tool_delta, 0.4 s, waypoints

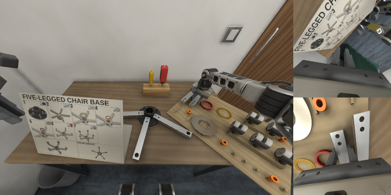R 335 497 448, 0 100 0, -68 0 73, 29. L -360 228 149, 1 100 0, 46 0 -89, 14. Base. Head 0 46. Camera 529, 0 72 69, 100 0 0

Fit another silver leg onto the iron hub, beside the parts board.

R500500487500500500471 B500500500
